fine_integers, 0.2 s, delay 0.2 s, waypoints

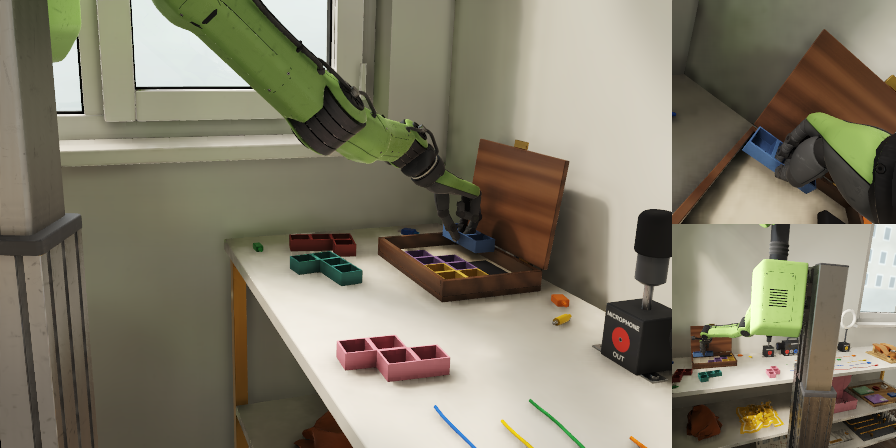R 475 -645 804, 3 -15 -99, 37 -92 15, 0, tips 15 40 124, 24 53 125, 6 53 126, -10 42 56. Base. Camera -811 -428 1154, 97 1 -25, 2 -100 2
47510,-64515,80387,29364,5650,-2,0,1486,3985,12395,2396,5290,12521,594,5274,12552,-1003,4212,5600,0,0,0

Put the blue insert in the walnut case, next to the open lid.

47655,-64501,79407,29509,5681,118,0,1603,5371,11901,2232,4639,12259,523,4568,12160,-1001,4216,5592,0,0,0
